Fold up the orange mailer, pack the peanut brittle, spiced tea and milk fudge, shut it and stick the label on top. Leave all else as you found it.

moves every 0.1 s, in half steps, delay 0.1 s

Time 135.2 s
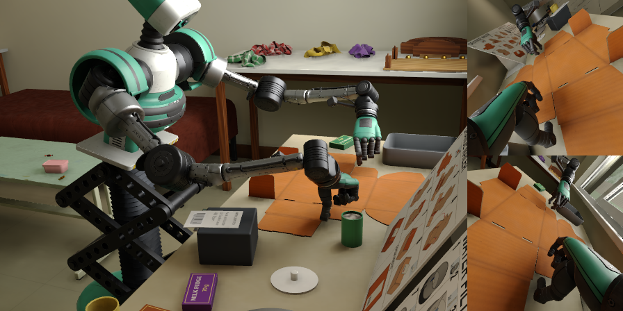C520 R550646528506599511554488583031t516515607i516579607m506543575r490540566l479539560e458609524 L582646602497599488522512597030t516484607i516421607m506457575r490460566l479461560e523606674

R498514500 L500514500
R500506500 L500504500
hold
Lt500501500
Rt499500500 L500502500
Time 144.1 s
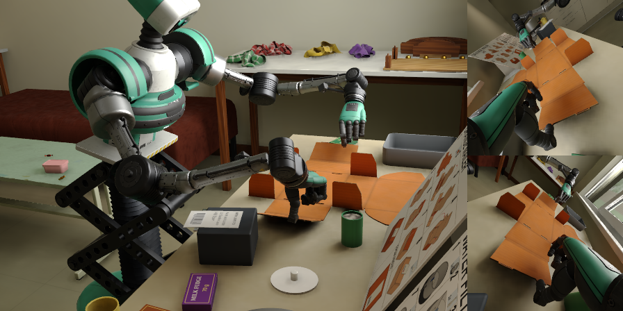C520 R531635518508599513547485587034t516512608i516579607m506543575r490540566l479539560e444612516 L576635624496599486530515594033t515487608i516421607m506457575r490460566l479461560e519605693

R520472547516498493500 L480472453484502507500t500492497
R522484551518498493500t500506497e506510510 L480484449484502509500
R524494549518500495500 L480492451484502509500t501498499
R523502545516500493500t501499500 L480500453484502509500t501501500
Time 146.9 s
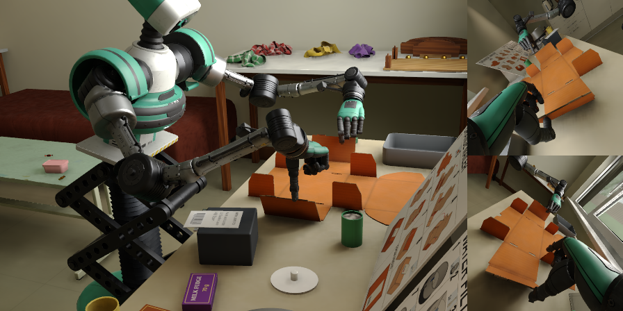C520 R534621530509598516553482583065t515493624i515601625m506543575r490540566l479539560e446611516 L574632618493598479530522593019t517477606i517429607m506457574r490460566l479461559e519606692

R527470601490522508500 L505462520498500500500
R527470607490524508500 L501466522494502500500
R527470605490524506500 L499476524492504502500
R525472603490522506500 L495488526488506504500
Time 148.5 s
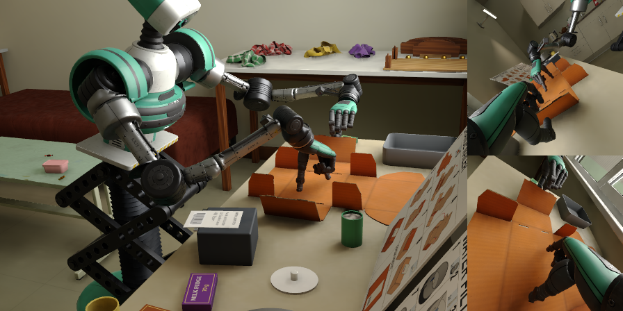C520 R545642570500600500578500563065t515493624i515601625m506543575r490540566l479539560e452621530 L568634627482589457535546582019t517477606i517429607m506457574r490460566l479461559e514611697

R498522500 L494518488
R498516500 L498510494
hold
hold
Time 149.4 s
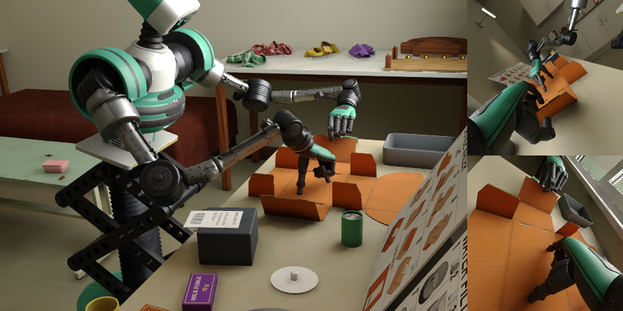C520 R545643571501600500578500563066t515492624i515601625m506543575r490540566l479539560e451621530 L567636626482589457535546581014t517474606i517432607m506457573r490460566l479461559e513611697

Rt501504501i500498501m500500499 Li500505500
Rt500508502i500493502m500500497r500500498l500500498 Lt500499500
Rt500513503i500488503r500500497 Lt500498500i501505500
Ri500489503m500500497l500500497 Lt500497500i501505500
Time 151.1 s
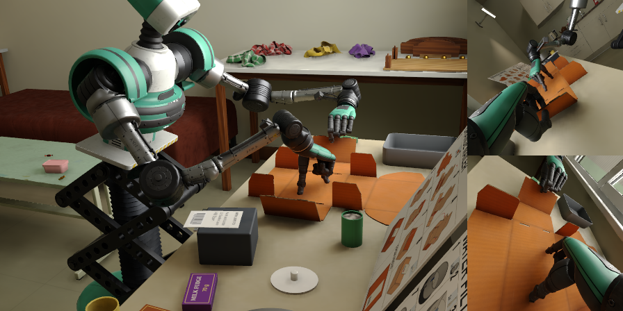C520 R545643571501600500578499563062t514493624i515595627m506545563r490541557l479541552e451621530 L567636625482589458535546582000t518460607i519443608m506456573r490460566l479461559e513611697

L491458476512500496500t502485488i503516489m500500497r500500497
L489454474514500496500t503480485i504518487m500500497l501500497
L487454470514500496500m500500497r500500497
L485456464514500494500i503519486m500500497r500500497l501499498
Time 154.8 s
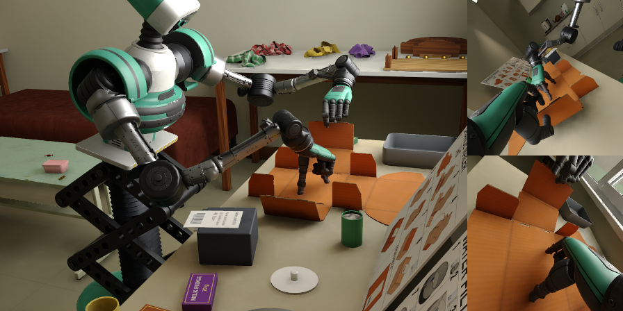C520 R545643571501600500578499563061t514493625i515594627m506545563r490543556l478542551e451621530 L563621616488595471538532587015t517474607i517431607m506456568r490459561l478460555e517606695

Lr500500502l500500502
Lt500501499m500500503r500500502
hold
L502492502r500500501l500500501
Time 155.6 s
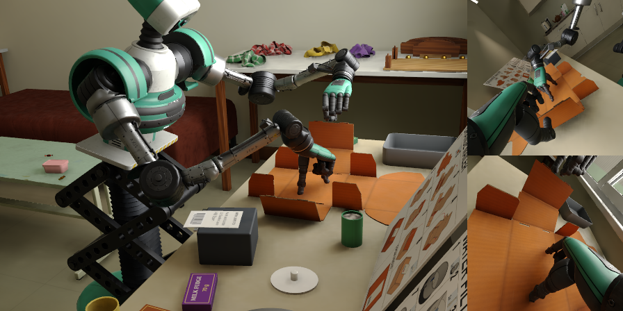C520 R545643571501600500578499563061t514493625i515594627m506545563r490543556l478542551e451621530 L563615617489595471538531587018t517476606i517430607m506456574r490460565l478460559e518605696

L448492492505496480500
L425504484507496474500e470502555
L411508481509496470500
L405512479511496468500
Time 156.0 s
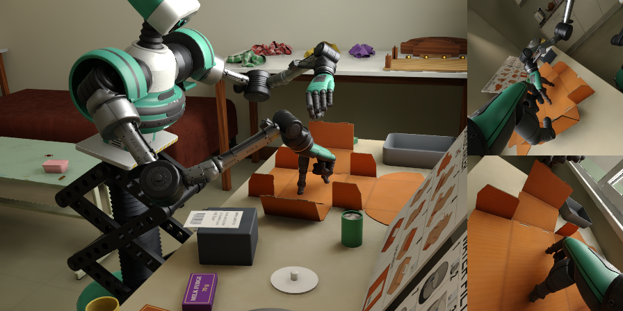C520 R545643571501600500578499563061t514493625i515594627m506545563r490543556l478542551e451621530 L549614615508597477540518590018t517476606i517430607m506456574r490460566l479461559e513604707

L403514477509496466500
L411522479509496470500
L427530484507498476500
L452544490503498484500
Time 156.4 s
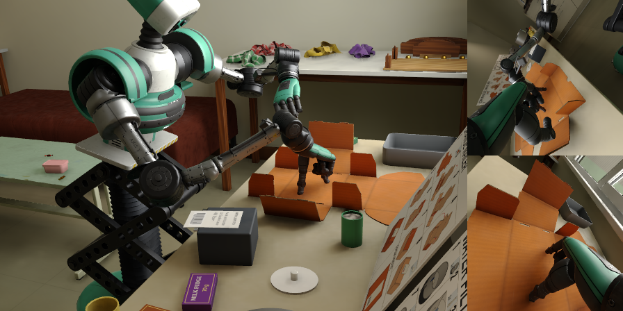C520 R545643571501600500578499563061t514494625i515595627m506545563r490543556l478542551e451621530 L532618612531594484539502592018t517476606i517430607m506456574r490460566l479461559e508603714

L478560493502500492500
L492566496
L500562498500500500500
L502554500
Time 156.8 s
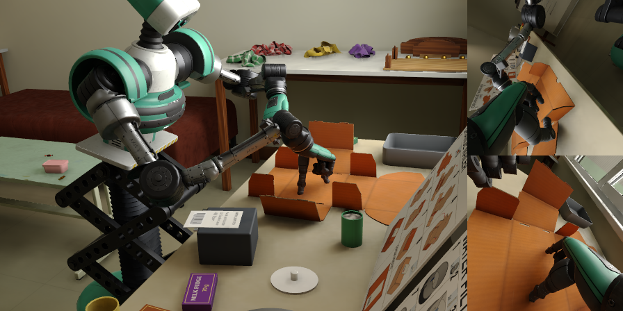C520 R545643571501600500578499563061t514493625i515595627m506545563r490543556l478542551e451621530 L528629611534593485539500592018t517476606i517430607m506456574r490460566l479461559e505605716

L502546500
L502534498
hold
hold
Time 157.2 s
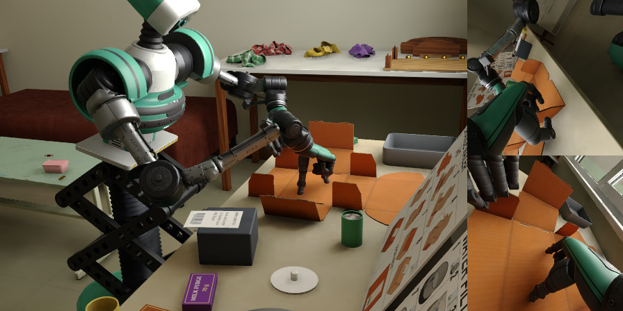C520 R545643571501600500578499563061t514493625i515595627m506545563r490543556l478542551e451621530 L529637611535593485539500592018t517476606i517430607m506456574r490460566l479461559e502607717

L502500500
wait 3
L504502498
hold
hold
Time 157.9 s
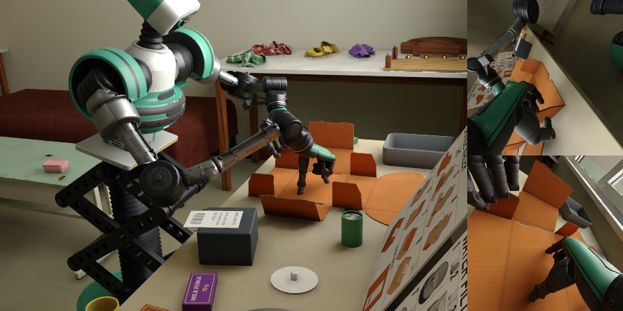C520 R545643571501600500578499563061t514494625i515595627m506545563r490543556l478542551e451621530 L529637611535593485539500592018t517476606i517430607m506456574r490460566l479461559e502607717

hold
Lt500495500i500505500
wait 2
Li501505500
Li501505500
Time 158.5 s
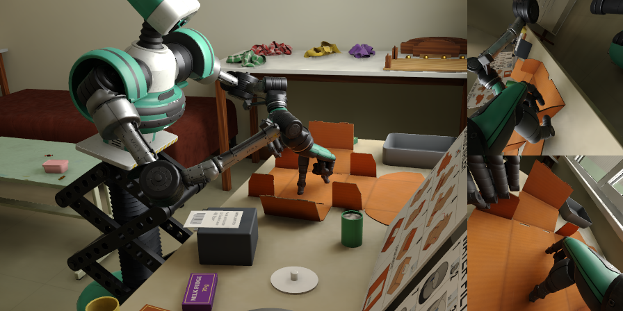C520 R545643571501600500578499563061t514494625i515595627m506545563r490543556l478542551e451621530 L529637611535593485539500592011t517471606i517435608m506456574r490460566l479461559e502607717

Lt501499500
Lt500497500i500505500
Lt500496500i500505500
Lt500496500i500505500
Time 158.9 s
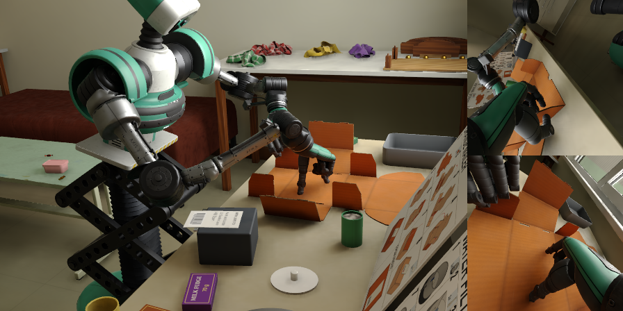C520 R545643571501600500578499563061t514494625i515595627m506545563r490543556l478542551e451621530 L529637611535593485539500592006t517469606i518440608m506456574r490460566l479461559e502607717

Lt500496500i500505500
Lt500497500i500505500
Lt500497500i500505500
Lt500501499i500501499
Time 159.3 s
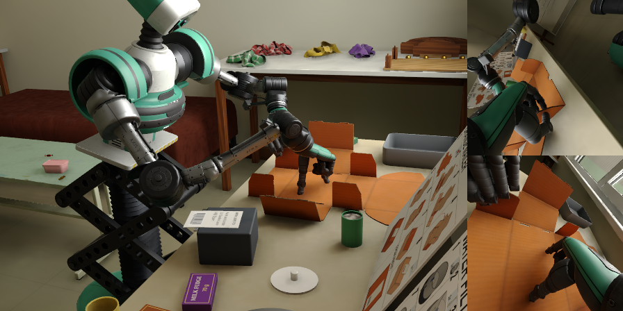C520 R545643571501600500578499563061t514494625i515595627m506545563r490543556l478542551e451621530 L529637611535593485539500592000t517465606i519446608m506457574r490460566l479461559e502607717

Lt501499498i501502498m500500499r500500499l500500499
L506496496500500502500t501495497i501504497m500500497r500500497l500500497
L514488492502500506500t501493496i501506496l501500497
L524482487504500510500m500500497r500500497
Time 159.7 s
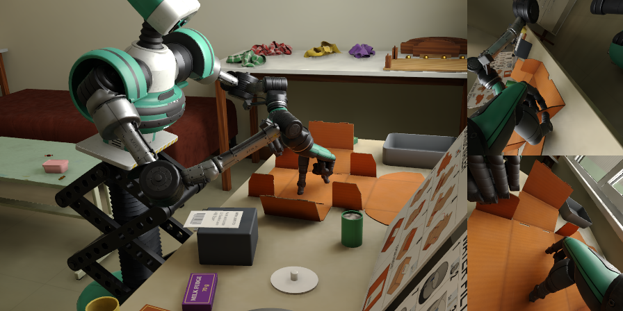C520 R545643571501600500578499563061t514494625i515595627m506545563r490543556l478542551e451621530 L529637610534593485539500592000t518465605i520449606m506456573r490460565l479461558e502608717

L528480485504500510500t500492496i501506497m500500497r500500497l501499498
L532482485504500510500t500492497m500500497l501500498
L534484485504500510500m500500497r500500497l500500498
L535488483504500510500t499492496i501507496m500500497r500500497l500500498
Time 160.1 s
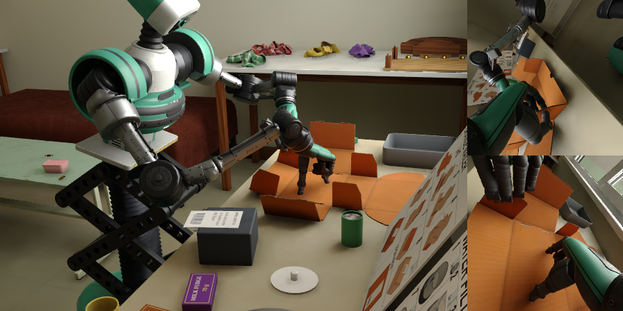C520 R545643571501600500578499563060t514495625i515595627m506545563r490543556l478542551e451621530 L534633608528595488539500592000t519464605i519449606m506456570r490460561l479460555e507609710

L535492481504500510500t500492496m500500497l500500498
L537498481506500510500
L537502483506500510500t500492496m500500497r500499498l500499498
L539508483504500510500
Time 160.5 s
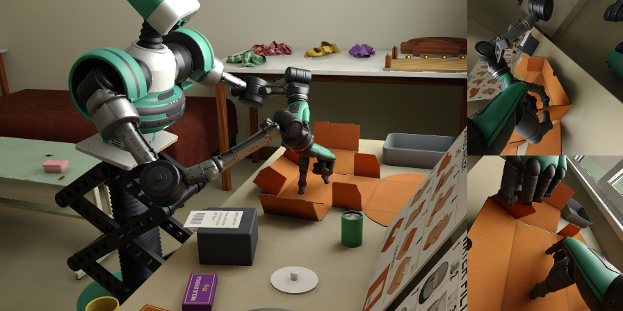C520 R545643571501600500578499562057t514497626i514593627m506545563r490543556l478542551e451621530 L540631604520598491539500592000t519463606i524449607m507456566r490460559l479461553e513610700

L539514483504500510500
L538520485506500510500i496508495m500499498r499499499l500499499
L536524485506500510500
L534526487504500510500
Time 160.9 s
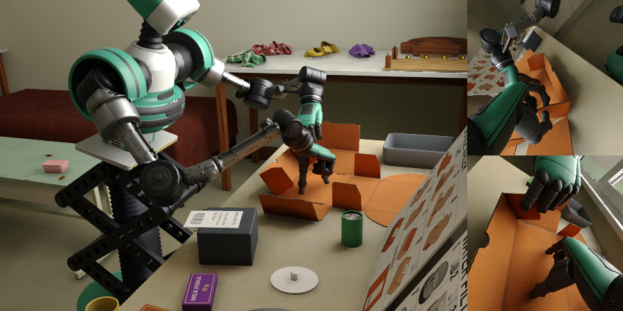C520 R545643571501600500578499562056t514497626i514593627m506545563r490543556l478542551e451621530 L546632601513599494539500592000t518463605i524449607m506456564r490459557l479459551e516610694

L532528489504500510500t502493498r500498499l500499500
L518518495502500504500
L494502506500500496500
L475490519498498490500
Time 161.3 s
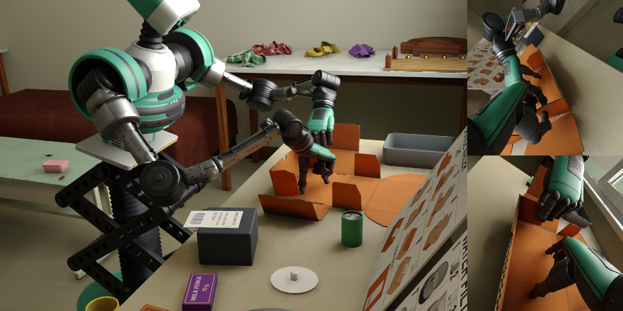C520 R545643571501600500578499562056t514497626i514593627m506545563r490543556l478542551e452621530 L551635599507600496540501592000t517463605i522449607m506455563r490457556l478458551e518610689

L461486523496498486500
L457488521494500486500
L459492519494500488500
L470494513496500492500t503493497i500509494
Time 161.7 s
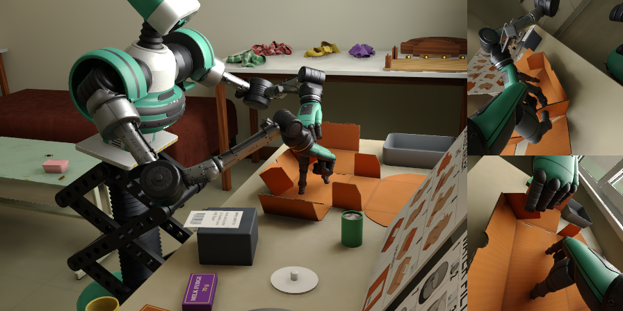C520 R545643571501600500578499563057t514497626i514593627m506545563r490543556l478542551e452621530 L543632604517598493539500592000t518462606i522449608m506455563r490457556l478458551e513610700

L486496506t502492496i500510493
hold
L500494498
hold
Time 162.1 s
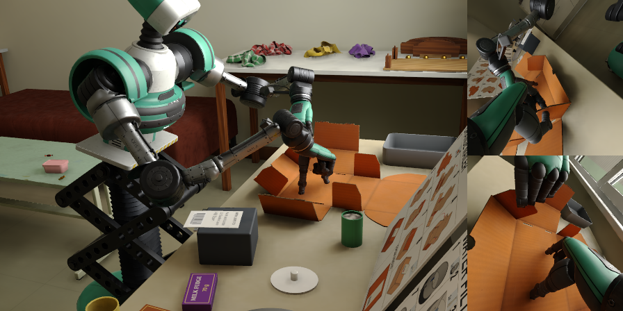C520 R545643571501600500578499563057t514497626i515593627m506545563r490543556l478542551e451621530 L541632605520598491539500592000t518463607i519449608m507455563r490457556l478458551e512610702

hold
L500498500t501495498i501505497
Lt500500499i500499500
Lt500501499
Lt500502499i500498500
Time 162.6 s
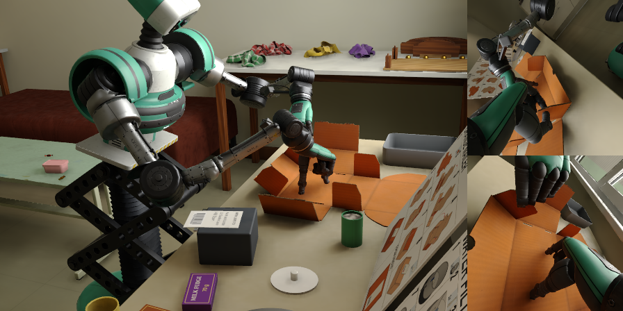C520 R545643571501600500578499563057t514497626i515592627m506545563r490543556l478542551e451621530 L541631605520598491539501592000t518464607i519449609m507455563r490457556l478458551e512610702

Lt500502500i500498500
Lt500503500i499497500
Lt500507501i499489500m500501504r500501504l501502502
Lt499511500i498485499m500502507l500501503
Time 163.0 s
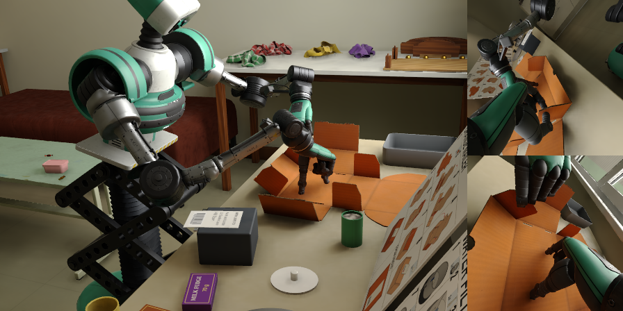C520 R545643571501600500578499563057t514497626i515592627m506545563r490543556l478542551e451621530 L540631605520598491539500592000t518466607i519447609m507455563r490457556l478458551e512610702

Lt499510500i498486499m500500507r500502507l501502506
Lt499505500m500500506l500501504
Lt500500499m500500505r500500503
Li500499500r500500502l500500502
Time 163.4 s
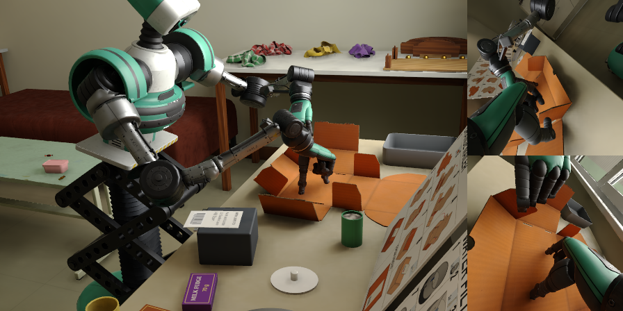C520 R545643571501600500578499563057t514497626i515592627m506545563r490543556l478542551e451621530 L540631605520598491539500592019t517477607i517431608m507456571r490459563l478460556e512610702

Lr500500502
Lm500500501
L502492500r500500502l500500501
L504474502r500501501
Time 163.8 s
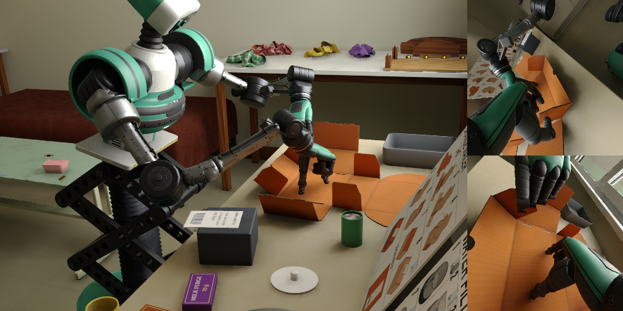C520 R545643571501600500578499563057t514497626i515592627m506545563r490543556l478542551e451621530 L540630605520598491539500592017t517476606i517430608m506456574r490459565l478460558e512610702

L508456502
L514446500l501501501
L530452493
L551468480502500502500
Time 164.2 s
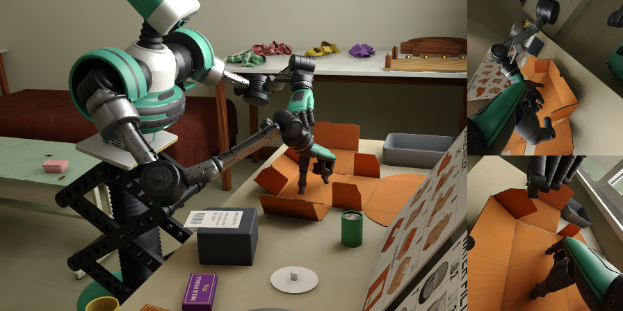C520 R545643571501600500578499563057t514497626i515592627m506545563r490543556l478542551e451621530 L542621605520598491539500592017t517476606i517430608m506456574r490460566l479461559e514607700

L573482468
L591490459502500502500
L599494455502500504500
L603496455
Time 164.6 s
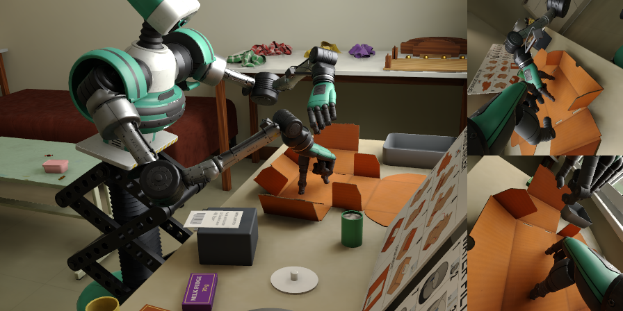C520 R545643571501600500578499563057t514497626i515592627m506545563r490543556l478542551e451621530 L561617597517598493539500592017t517476606i517430608m506456574r490460566l479461559e523603684

L603496455500500502500
L603496455500500502500
L591504459
L571518468
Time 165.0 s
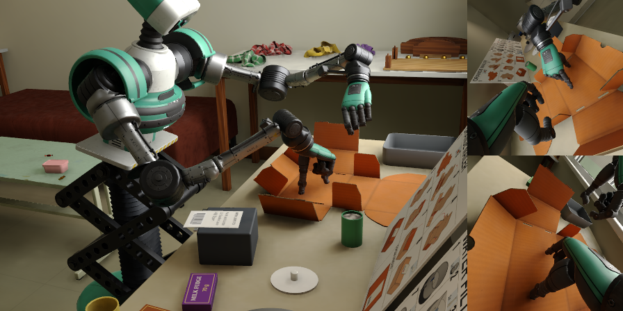C520 R545643571501600500578499563057t514497626i515592627m506545563r490543556l478542551e451621530 L580617589514599493540501592017t517476606i517430608m506456574r490460566l479461559e528593665

L549536478502498498500
L528556487
L514566494500500498500
L506566498
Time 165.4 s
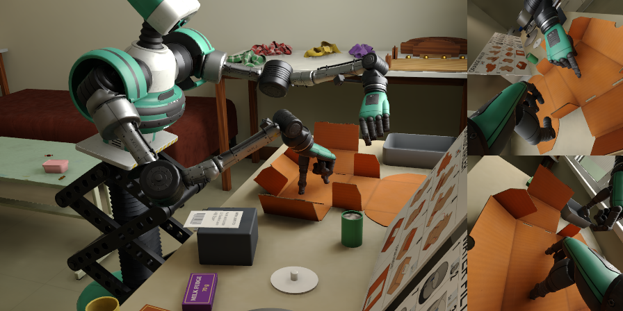C520 R545643571501600500578499563057t514497626i515592627m506545563r490543556l478542551e451621530 L587627586514599494539500592017t517476606i517430608m506456574r490460566l479461559e527591657

L504556500498500498500
L502550500498498496500
L502536500
hold
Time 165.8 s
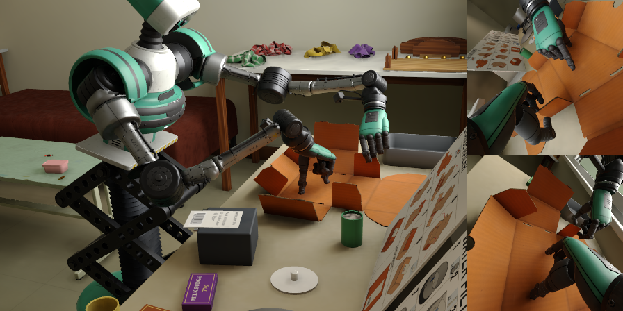C520 R545643571501600500578499563057t514497626i515592627m506545563r490543556l478542551e451621530 L587636586516598493539500592017t517476606i517430608m507457573r490460566l479461559e526595658

hold
Lm499500502
Lm499500503
L504510498500502498500
L506510494498504494500
L510512492498506492500m500499504
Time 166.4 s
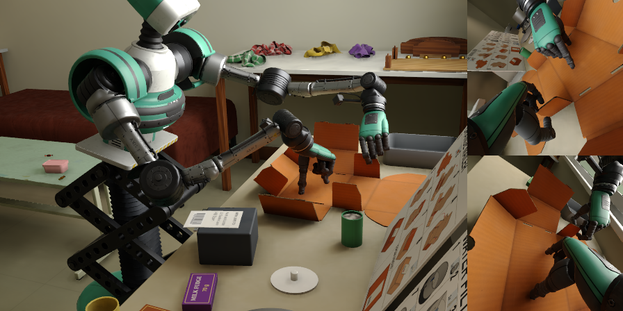C520 R545643571501600500578499563056t514497626i514592627m506545563r490543556l478542551e451621530 L587636585519598491540501592017t517476606i517430608m506457572r490460566l479461559e526596658

L512512492498506492500
L510512492498506494500
Lm501499504
Lm501500500
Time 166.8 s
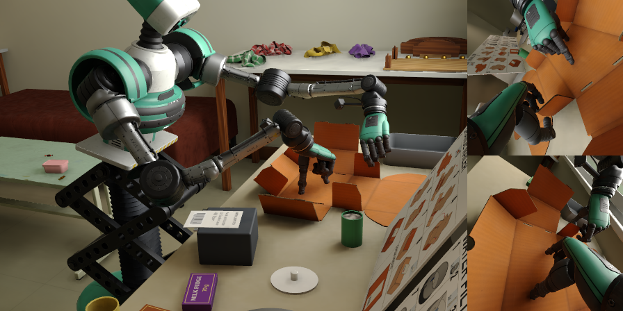C520 R545643571501600500578499563057t514497626i515592627m506545563r490543556l478542551e451621530 L589638583522597489544500590017t517476606i517430608m506456576r490460566l479461559e526596657

Lm500500498
hold
Lt500495500i500505500
hold
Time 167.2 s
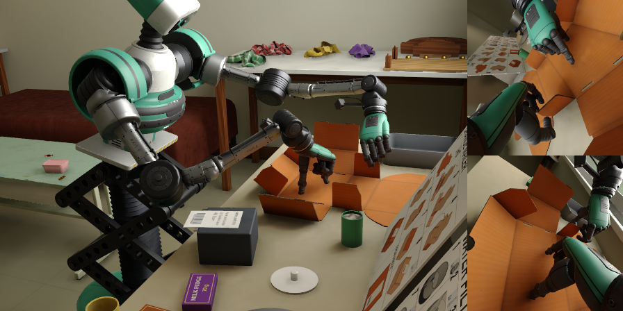C520 R545643571501600500578499563057t514497626i515592627m506545563r490543556l478542551e451621530 L589638583523597489544500590016t517475606i517431608m506456574r490460566l479461559e526596657

Li500505500
Li500505500
Li501505500
Lt500499501i501505500
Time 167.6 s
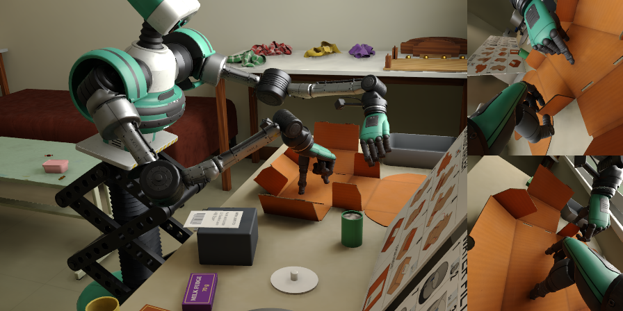C520 R545643571501600500578499563057t514497626i515592627m506545563r490543556l478542551e451621530 L589638583523597489544500590009t517470606i518437608m506456574r490460566l479461559e526596657

Lt500498501i501505500
Lt500497500i500505500
Lt500496500i500505500
Lt500496500i500505500
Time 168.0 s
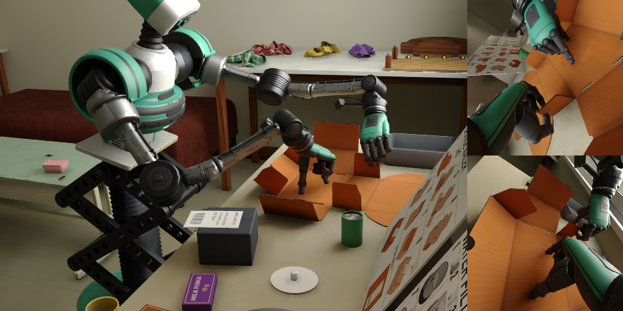C520 R545643571501600500578499563057t514497626i515592627m506545563r490543556l478542551e451621530 L589638583523597489544500590003t517468607i518443608m506456574r490460566l479461559e526596657

Lt501496500i501505500
Li501505499
Lt500497499
Lt500501499i500501499
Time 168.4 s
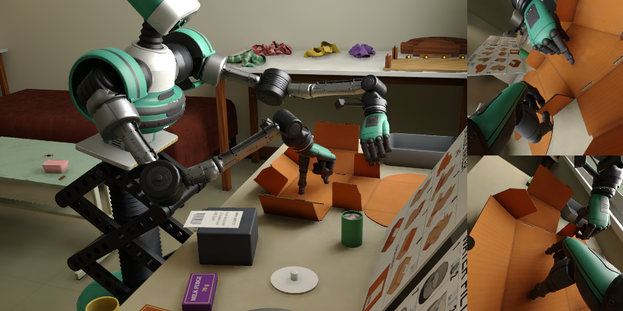C520 R545643571501600500578499563057t514497626i515592627m506545563r490543556l478542551e451621530 L589638583523597489544500590000t518464607i519448608m506456574r490460566l479461559e526596657

L498498502502500502500t500498498i500503498m500500499r500499499l500500499
L490490504504500508500t501496497i501505497m500500497r500500497l500500497
L482484509504500510500t501493496i501506496l501500497e504492514
L476482511504500508500m500500497r500500497e505500524
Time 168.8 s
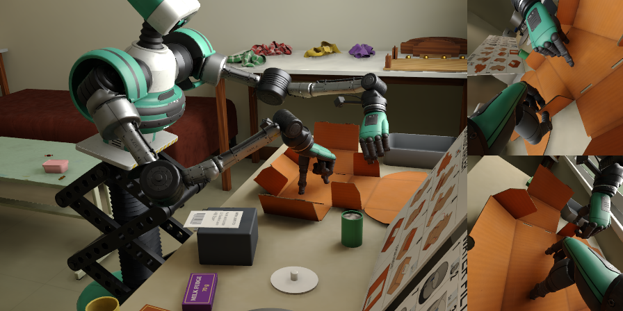C520 R545643571501600500578499563057t514497626i515592627m506545563r490543556l478542551e451621530 L587636584519598490544500590000t518464606i519449607m506456572r490460564l479461558e526596657

L474482515t501492497i502507496m500500497r500500497l501499497
L470484515498500498500i502508496m500500497
L468488513496500492500t501492496m500500497r500500497
L466492513496500490500i498509494m500500497r500500497l500500498
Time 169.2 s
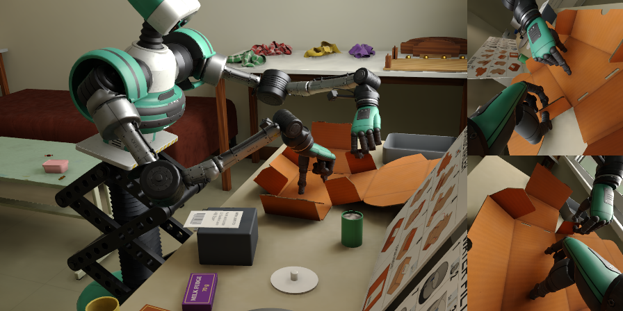C520 R545643571501600500578499563057t514497626i516592627m506545563r490543556l478542551e451621530 L582633587519598491543500590000t517463606i521449608m506456569r490460561l479460554e526598664

L464498515494500488500t502491495m500500497l500500498
L462504515494502488500m500500497r500499497
L462512515494502488500
L464518513494500488500t503491496m500499498l500499499
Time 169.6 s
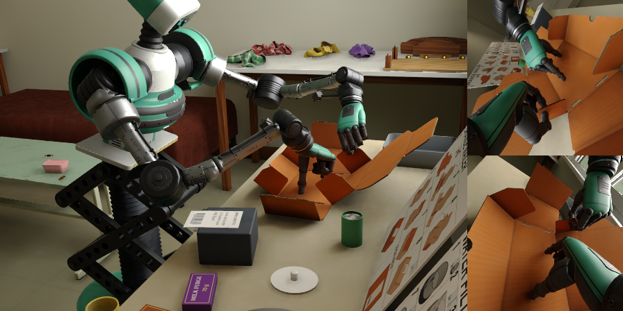C520 R545643571501600500578499563057t514497626i516592627m506545563r490543556l478542551e451621530 L575631590529595486543500590000t516463606i520449608m506456565r491460558l479460552e523604676

L464522513494500488500
L466528513494500488500m500499498r499499499
L470530513496502488500
L474532513496502490500r499498499l500499499
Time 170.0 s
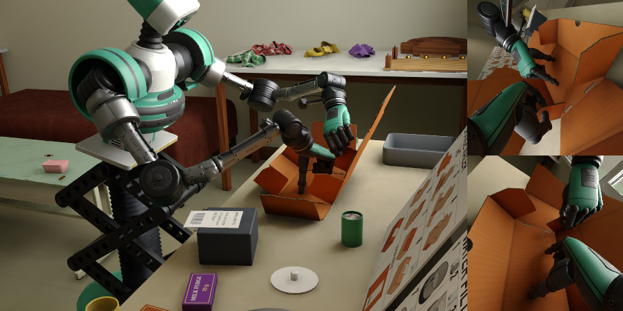C520 R545643571501600500578499563057t514497626i516592627m506545563r490543556l478542551e451621530 L568634593539590481543500590000t517463606i520449608m506455563r490459556l479459552e517610688

L482528509496502492500
hold
L500512498
L504510498502500502500
